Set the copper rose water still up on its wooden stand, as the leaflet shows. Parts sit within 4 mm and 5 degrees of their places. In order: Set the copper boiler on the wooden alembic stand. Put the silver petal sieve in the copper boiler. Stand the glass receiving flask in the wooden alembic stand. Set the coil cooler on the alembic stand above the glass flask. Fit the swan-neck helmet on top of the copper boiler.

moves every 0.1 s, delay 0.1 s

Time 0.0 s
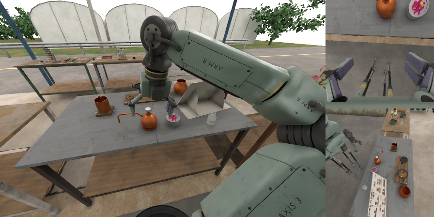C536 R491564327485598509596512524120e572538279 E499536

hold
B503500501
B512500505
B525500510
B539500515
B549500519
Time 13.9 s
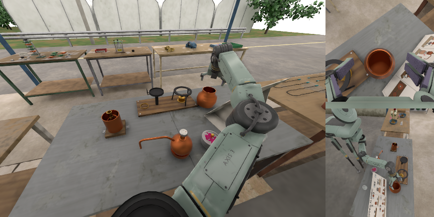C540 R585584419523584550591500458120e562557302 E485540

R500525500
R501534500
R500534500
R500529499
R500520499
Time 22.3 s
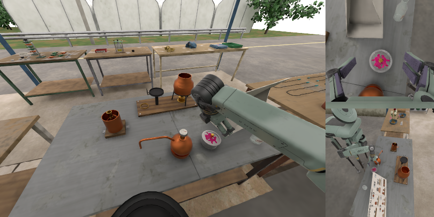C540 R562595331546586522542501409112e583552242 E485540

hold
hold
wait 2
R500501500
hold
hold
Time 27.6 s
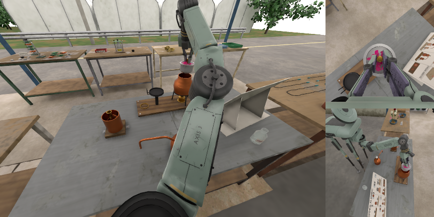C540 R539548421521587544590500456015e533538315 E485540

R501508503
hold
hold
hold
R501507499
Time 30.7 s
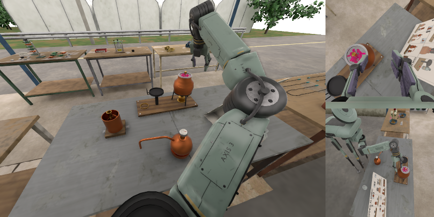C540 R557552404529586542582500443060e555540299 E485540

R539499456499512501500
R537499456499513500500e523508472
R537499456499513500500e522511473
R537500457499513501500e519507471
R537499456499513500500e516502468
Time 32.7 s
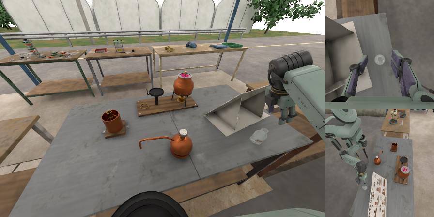C540 R628584335549587504509500400060e584559247 E485540

R500514499
R500504500
hold
hold
R500510500
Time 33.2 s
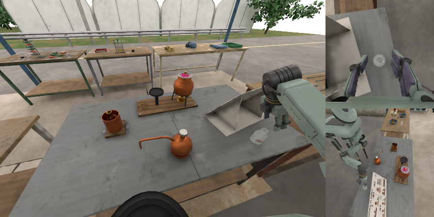C540 R628592335550587504509500400060e585562246 E485540

R500522500
R500531500
R500531501
R499526501
R499519500
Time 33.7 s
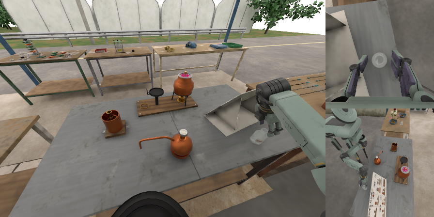C540 R628604335550587504509500400060e586568245 E485540

R500509500
hold
hold
hold
R500500500500501500460
R500500500500501500460
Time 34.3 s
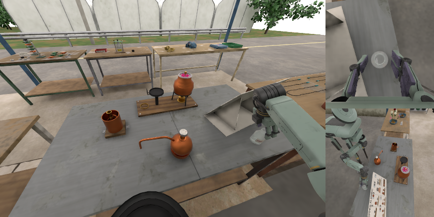C540 R628608335550587504509500400060e587570244 E485540

R500500500500500500460
R500500500500500500460
R500500500500500500460
R500500500500500500463
hold
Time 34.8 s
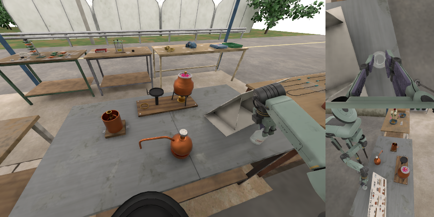C540 R628608335550587504508500400027e587570244 E485540

hold
R499493500
R499481500
R490471499500499500500
R475467498500496499500
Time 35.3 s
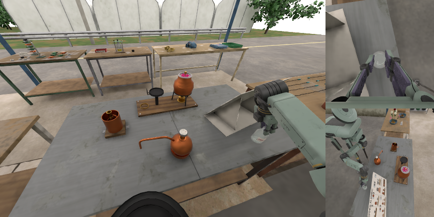C540 R628603335550587504508500400027e586569244 E485540

R460469496500495499500e495474490
R451472496500494500500e493470488
R446478497500494501500e494477493
R445484501499494501500e496485501
R443488507500494501500e492474506
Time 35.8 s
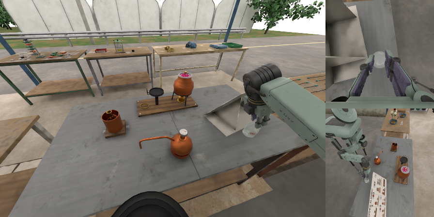C540 R605589334550586509518500402027e584557240 E485540

R442493513500495501500e492474514
R443498517500496500500
R443502520500496500500
R445504521500496500500
R445504522500496501500
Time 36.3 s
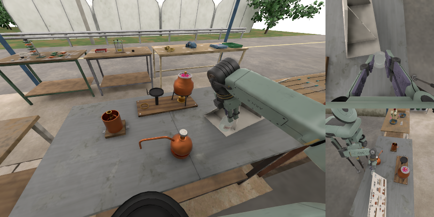C540 R576587341549586513526500403027e581548249 E485540

R446503522500497501500
R445503522500497501500e488496544
R446503521500496500500e488502545
R445503522500496500500e484501547
R445504522500496500500
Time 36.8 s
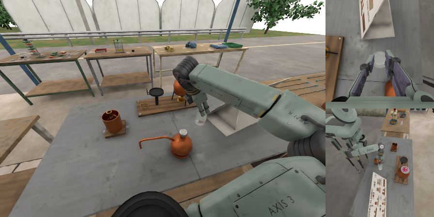C540 R548589352548586516532500405027e576545270 E485540

R445504522500496501500e474489541
R445503522500496501500e471488540
R445502522500497500500
R446502523501497500500
R447503524501497500500
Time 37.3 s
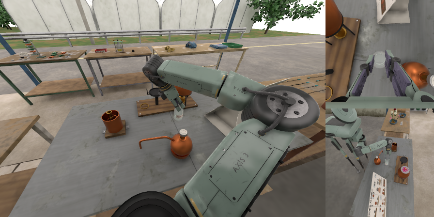C540 R519591364547586518537499407027e562541293 E485540

R448502526501497501500
R449501527
R448500529500498501500
R449500531500498500500
R450500532501498500500
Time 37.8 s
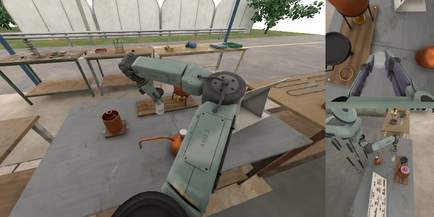C540 R492591378546587519541499409027e541541312 E485540

R453500533
R453499534
R453499535
R461504536
R475514536
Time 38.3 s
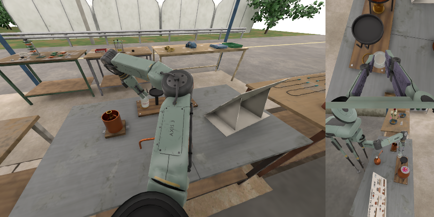C540 R468591395546587520541499409027e514545325 E485540

R493520531
R506520521
R511514512
hold
hold
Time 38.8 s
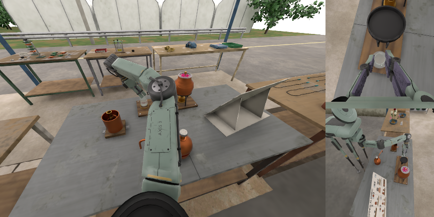C540 R466599406546586521542500409027e502552330 E485540

hold
R501500500
hold
R500501500
R500504499
R500508498
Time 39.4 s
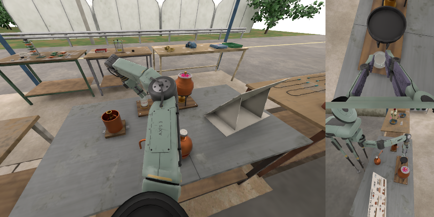C540 R466599406545587521542500409027e503552330 E485540

R500509499
R500508500
R499506500
R500506500
hold
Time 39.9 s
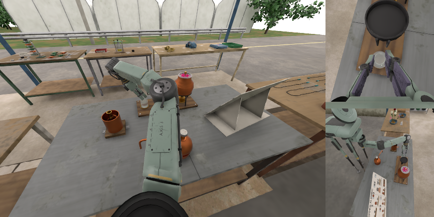C540 R466603406546587521542500409027e503554330 E485540

hold
hold
R500502500500499500540
R500502500500497500540
R500501500500496500540
R499498500500496500540
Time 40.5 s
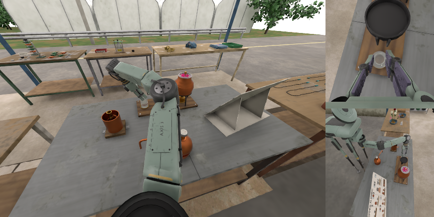C540 R466604406545587521542500409030e504554330 E485540

R495489498500498500540
R490480495500499500540
R484470489500497500540
R480467484500493500540
R480476479500488500540
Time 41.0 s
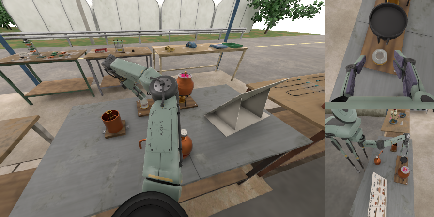C540 R463597404544587524548500412076e503550329 E485540

R482490476500484500536
R483497474499482500500
R484497474499482500500e519496495
R484496473499481500500
R484497474500481500500
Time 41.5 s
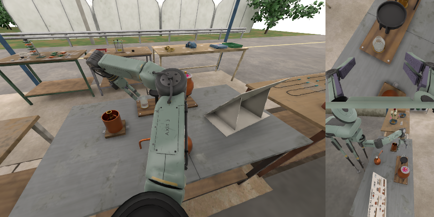C540 R453590391536586535570500428119e510544326 E485540

R484497474500481500500
R483497474499482500500
R483496474499482500500
R483497474499482500500
R483497473499481500500e511503499
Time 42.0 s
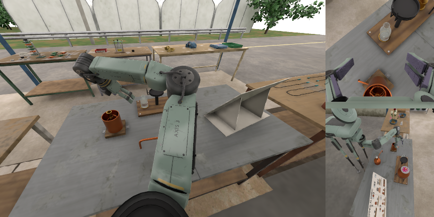C540 R444588378523586545590500456120e517541323 E485540

R483497473499481500500e509514504
R483497474499481500500e509514504
R484497475500482500500e507507501
R484496474500483500500e506503500
R485497476499484500500e504503500
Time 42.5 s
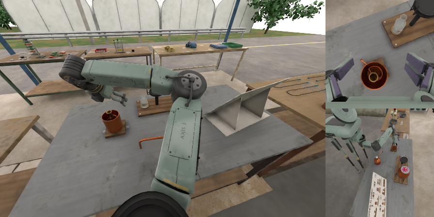C540 R436586364506586550599500488120e521545323 E485540

R489499482499487500500
R492499488500491500500
hold
hold
R500500500499500500500
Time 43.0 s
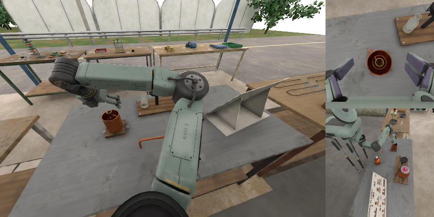C540 R430585355496586550600500508120e522545323 E485540

hold
hold
R500510500
R500520500
R500530500
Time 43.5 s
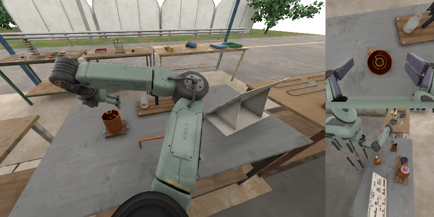C540 R430585355496587550600500508120e522546324 E485540

R500532500500500501500
R500533500
R500529500
R500523500
R500515500
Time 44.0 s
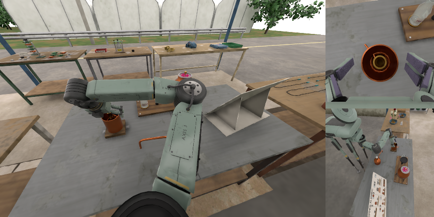C540 R430601355496587550600500508120e523553326 E485540

R500507500
hold
hold
hold
R500500500500500500460
hold
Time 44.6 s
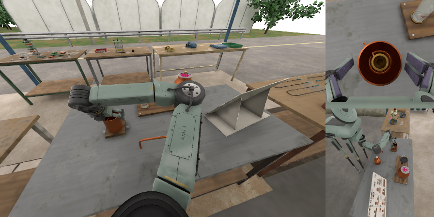C540 R430606355495587550600500508120e524554326 E485540

hold
hold
hold
hold
hold
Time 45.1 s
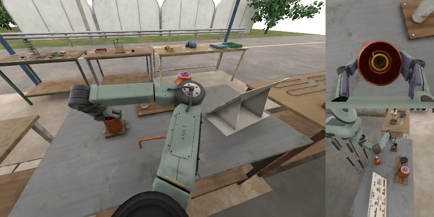C540 R430606355495587550600500508089e523554326 E485540

hold
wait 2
R500494500500500500490
R500484500
R504472505500498500500
R512463512500494500500
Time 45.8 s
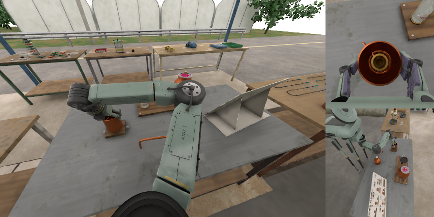C540 R430604355496587549600500508088e524553326 E485540

R520461522501489500500
R526464528501486500500
R529469531500484500500
R531470532500483500500
R532471531501483500500
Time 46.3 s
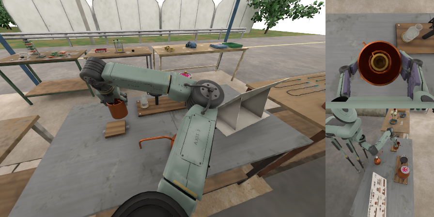C540 R441586366486587547596500528088e536552320 E485540

R533472529501483500500
R534473528500482500500
R533475527500481500500e513513496
R534477527501481500500
R534479528501482500500
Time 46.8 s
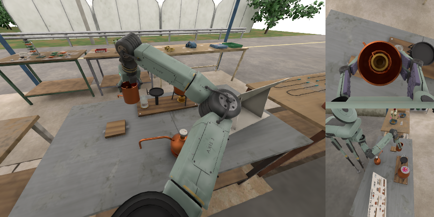C540 R456574380473587541584501554088e546557316 E485540

R537481530500482500500
R536485532500482500500
R536490535501483500500
R537494538501484500500
R534500536501486499500
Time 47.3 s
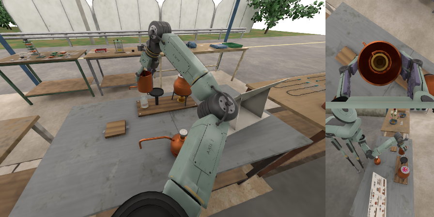C540 R476565398459587529560501580088e545559317 E485540

R530507532501487499500
R523514524501490499500
R512518513
R504515504501499499500
hold
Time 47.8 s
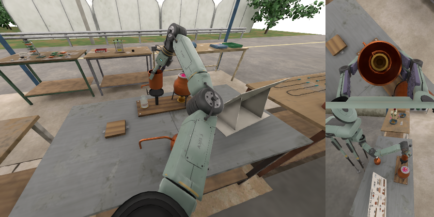C540 R490570412455587521543501590088e537559322 E485540

hold
R500498500
hold
R500502500
R499507500500499500500
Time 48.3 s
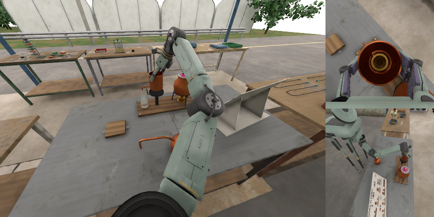C540 R490572412455587521543500590088e538561322 E485540

R500511501
R500512501
R500510500
R500509499
R500507499
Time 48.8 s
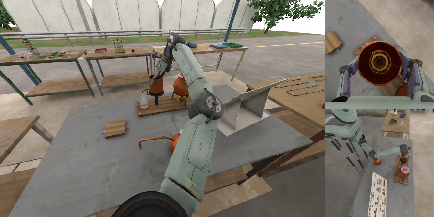C540 R490578413455587521542500591088e539564322 E485540

R501506500
R501504500
hold
hold
hold
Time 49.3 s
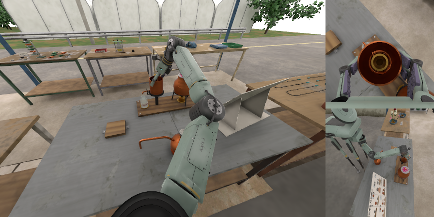C540 R490580413455587521542500591088e541566322 E485540

R499501500500500500522
hold
hold
hold
hold
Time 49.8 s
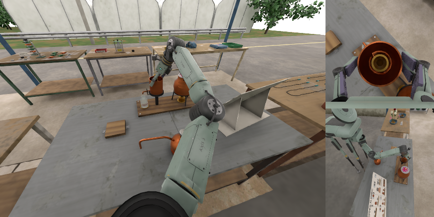C540 R490580413455587521542500591106e541566322 E485540

hold
R500494500
R500484500
R500471499500501500500
R500461499500502500500
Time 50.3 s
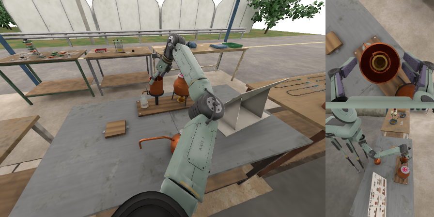C540 R490576413455587521543500591110e540565322 E485540

R500461497500505500500
R500471493501511501500
R501485491501516501500
R502492490501518502500
R501496490501517502500
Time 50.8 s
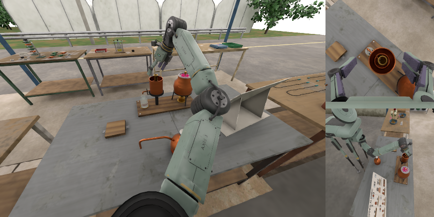C540 R490562410459586530558500582110e540556320 E485540

R501497490501516501500e517504490
R501497492500514501500
R501498495500510501500
R501499497500506501500
hold
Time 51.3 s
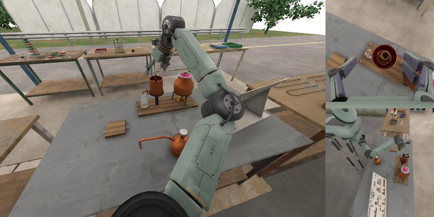C540 R491560406465585540576500565110e548557315 E485540

R500500500500500500500
hold
hold
B497500500
B489499500
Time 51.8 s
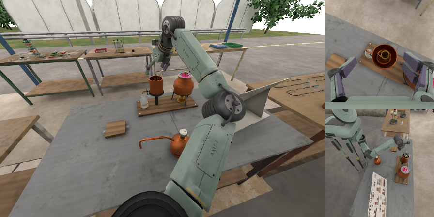C540 R491560406465585540576500565110e548557314 E485540

B478497500
B465494499
B454492499
B445491499
B438490499
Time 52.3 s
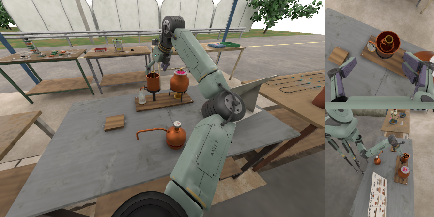C540 R491560406465585540576500565110e547556317 E485540

B434489499
B433489499
B432489499
B434489499
B439490499
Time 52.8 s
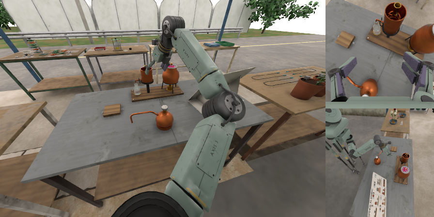C540 R491560406465585540576500565110e547557318 E485540

B447491499
B456493499
B466495499
B478497499
B491498500
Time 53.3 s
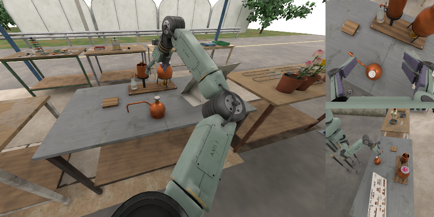C540 R491560406465585541576500565110e548557315 E485540

hold
hold
hold
hold
hold
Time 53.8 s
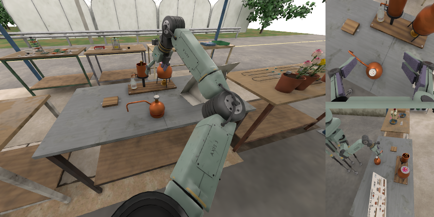C540 R491560406465585540576500565110e549557314 E485540

hold
R500504498500504500460
R500508495501508500460
R501513492501513501460
R501516490501516501465
R501517489501518501500
